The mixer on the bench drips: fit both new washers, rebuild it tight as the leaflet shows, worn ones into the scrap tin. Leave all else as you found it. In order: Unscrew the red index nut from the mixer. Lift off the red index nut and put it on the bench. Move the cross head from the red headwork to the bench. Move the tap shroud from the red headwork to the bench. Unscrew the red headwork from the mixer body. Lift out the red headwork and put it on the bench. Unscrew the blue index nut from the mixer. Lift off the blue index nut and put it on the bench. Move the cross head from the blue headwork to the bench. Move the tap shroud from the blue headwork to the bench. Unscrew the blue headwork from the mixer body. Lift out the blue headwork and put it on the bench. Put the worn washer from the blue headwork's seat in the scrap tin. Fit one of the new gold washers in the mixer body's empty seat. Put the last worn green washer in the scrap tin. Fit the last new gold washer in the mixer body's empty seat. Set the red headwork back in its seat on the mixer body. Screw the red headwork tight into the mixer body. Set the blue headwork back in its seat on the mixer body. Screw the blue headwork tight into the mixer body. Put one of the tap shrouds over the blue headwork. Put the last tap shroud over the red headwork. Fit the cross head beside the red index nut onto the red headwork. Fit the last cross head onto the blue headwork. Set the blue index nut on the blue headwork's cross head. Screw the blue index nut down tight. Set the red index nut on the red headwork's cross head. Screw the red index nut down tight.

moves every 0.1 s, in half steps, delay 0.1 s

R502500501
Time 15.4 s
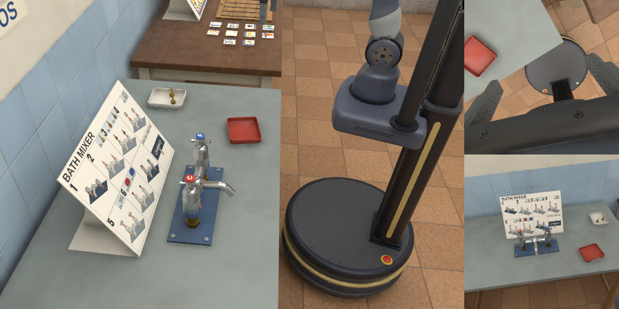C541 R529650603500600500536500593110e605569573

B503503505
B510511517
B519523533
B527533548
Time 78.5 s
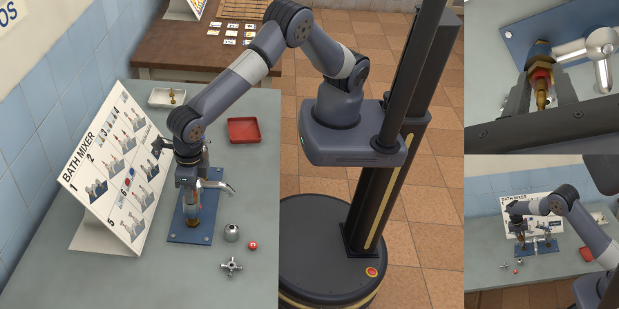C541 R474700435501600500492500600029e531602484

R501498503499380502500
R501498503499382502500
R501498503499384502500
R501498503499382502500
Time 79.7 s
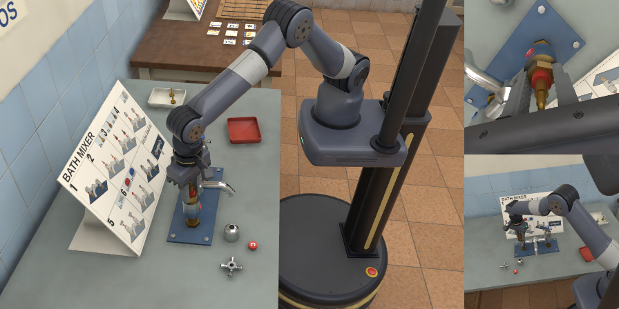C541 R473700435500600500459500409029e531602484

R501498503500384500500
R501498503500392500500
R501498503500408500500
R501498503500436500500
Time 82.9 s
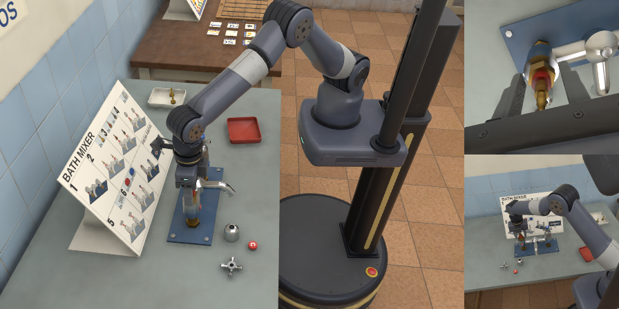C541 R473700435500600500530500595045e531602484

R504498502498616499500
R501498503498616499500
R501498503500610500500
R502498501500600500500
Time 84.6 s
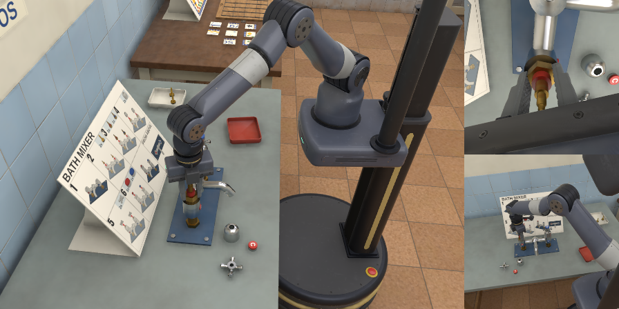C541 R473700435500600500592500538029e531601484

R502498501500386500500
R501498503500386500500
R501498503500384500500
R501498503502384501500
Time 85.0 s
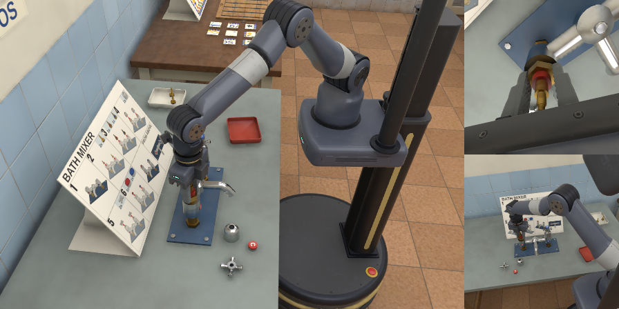C541 R473700435500600500524500597029e531601484

R501498503502386501500
R501498503500386500500
R501498503499386502500
R501498503501384503500
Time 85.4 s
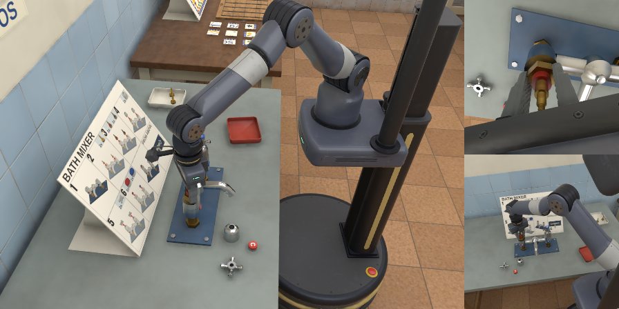C541 R473700435501600500443501582029e531601484

R501498503499384502500
R501498503499386502500
R501498503499386502500
R501498503499386502500
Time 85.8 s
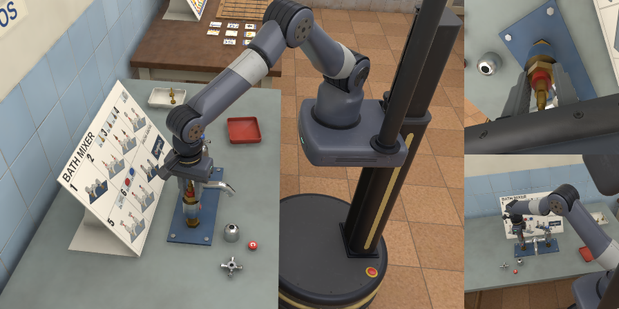C541 R473700435501600500402501521029e531602484

R501498503499384502500
R501498503499386502500
R501498503499386502500
R501498503499384502500
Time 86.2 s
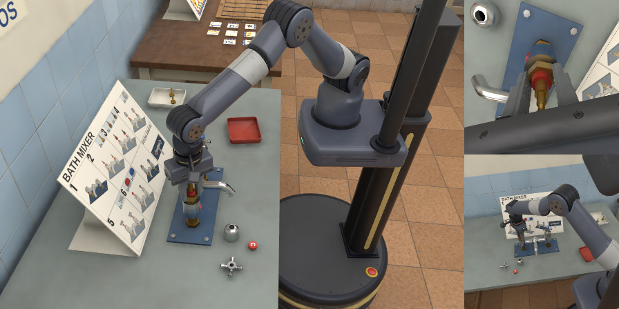C541 R474700435501600500427501432029e531602484

R501498503499386502500
R501498503499388502500
R501498503499390502500
R501498503500402500500
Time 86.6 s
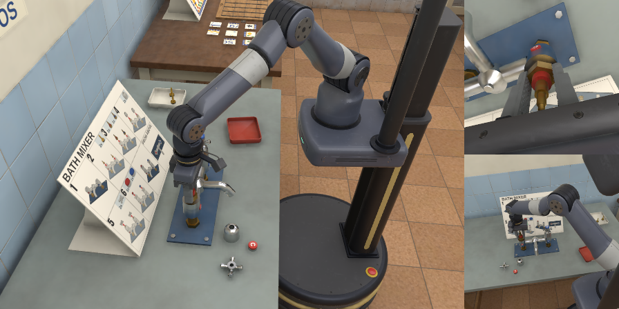C541 R474700435500600500502500400029e531601484

R501498503500422500500
R501498503499456502500
hold
R501498503500498500500
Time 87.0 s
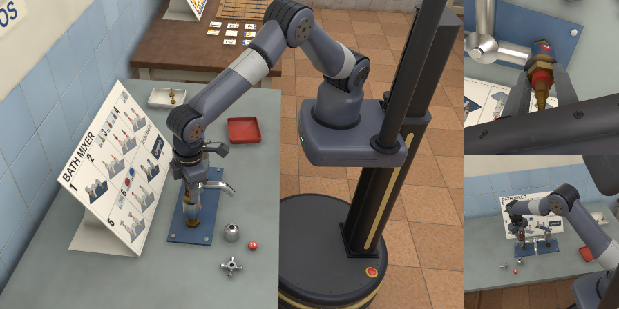C541 R474700435500600500547500412029e531601484

hold
hold
R501498503500500500516
hold
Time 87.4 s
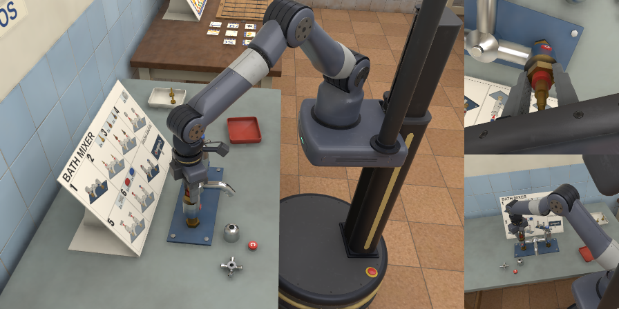C541 R473700435500600501548500412034e531601484

hold
hold
R502498501499506502500
R502498501499536502500
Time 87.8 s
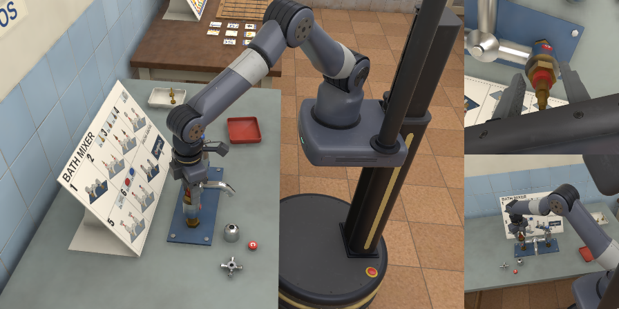C541 R473700435500600500546500411045e531601484

R502498501500568500500
R502498501498594499500
R501498503498608499500
R501498503500616500500
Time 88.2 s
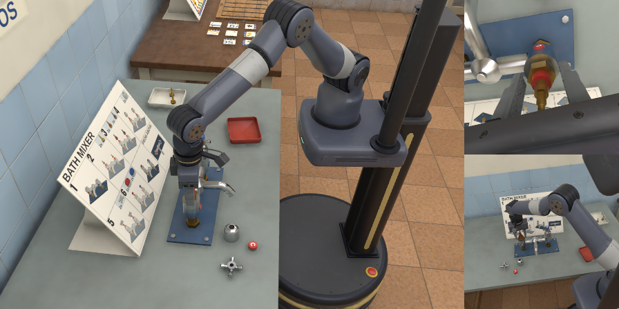C541 R473700435500600500494500400045e531601484

R502498501500618500500
R502498501500618500500
R503498504500616500500
R503498504500616500500
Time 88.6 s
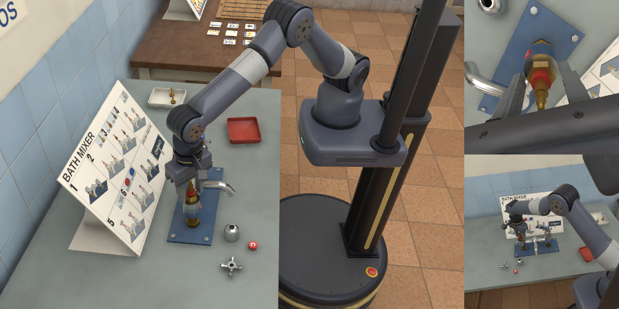C541 R473700435500600500414500450045e531601484

R502498501500616500500
R502498501500618500500
R502498501498616499500
R501498503497616501500
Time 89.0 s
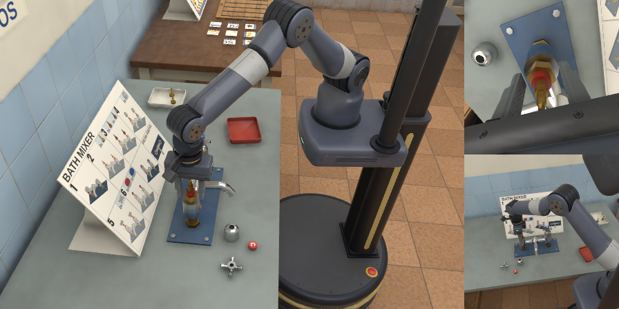C541 R473700435500600500403500524045e531601484

R501498503500616500500
R502498501500618500500
R502500501500616500500
R501498503500616500500
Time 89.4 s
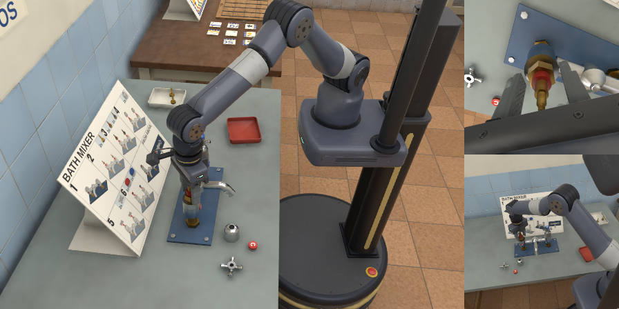C541 R473700435500600500466500594045e531601484

R501498503500616500500
R502498501498618499500
R504498502497616501500
R503498504499618502500
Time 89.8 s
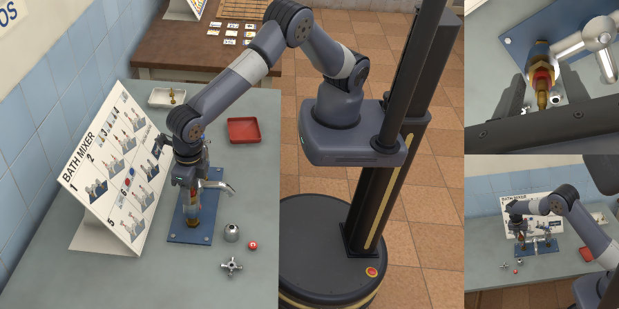C541 R473700435500600500550500587045e531601484

R501498503500616500500
R502498501500610500500
R502498501500602500500
R502498501500580500500
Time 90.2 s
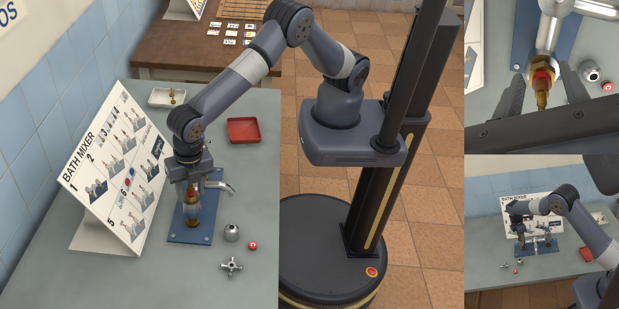C541 R473700435500600500597500523045e531601484

R501498503500554500460
R501498503500528500460
R501498503499508502460
R502498501499502502467
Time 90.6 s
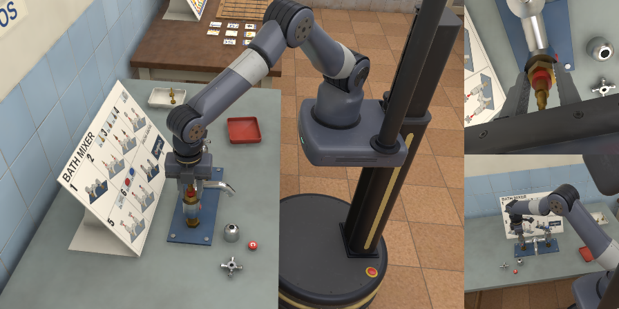C541 R473700435500600500600500497030e531601484

R501498503500500500500
hold
R501498503500494500500
R501498503500470500500
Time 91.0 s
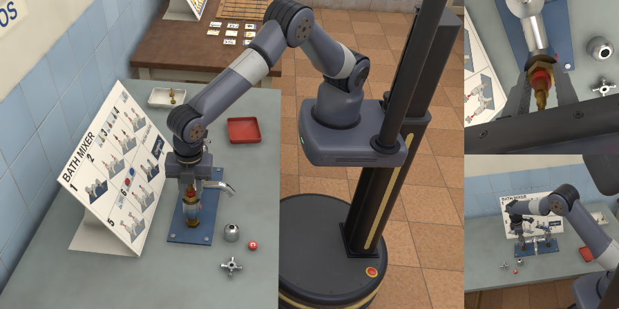C541 R473700435500600500600500499029e531601484

R501498503500442500500
R501498503500416500500
R502498501500400500500
R502498501500394500500
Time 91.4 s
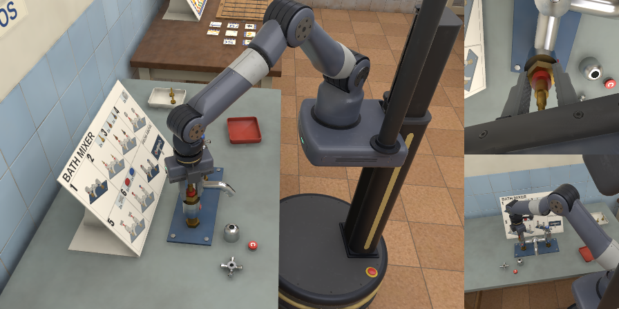C541 R473700435500600500585500553029e531601484

R501498503500390500500
R501498503500388500500
R501498503500390500500
R501498503500392500500
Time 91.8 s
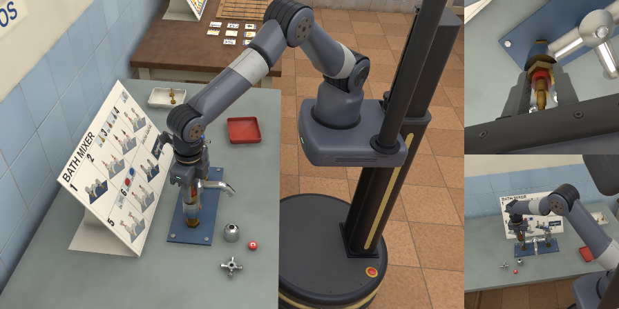C541 R473700435500600500519500598029e531601484

R501500503500390500500
R501500503500390500500
R501498503500390500500
R501498503500390500500
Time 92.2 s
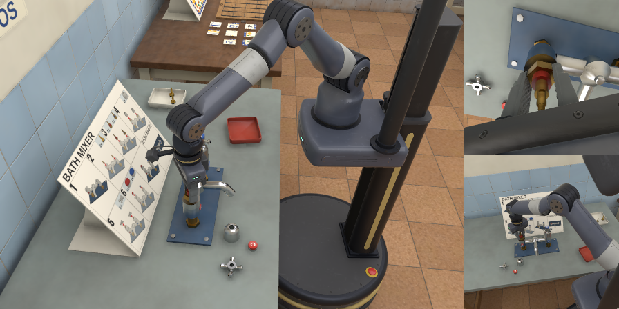C541 R473700435500600500442500581029e531601484

R501496503500388500500
R501494503500388500500
R501492503499388502500
R501490503499390502500
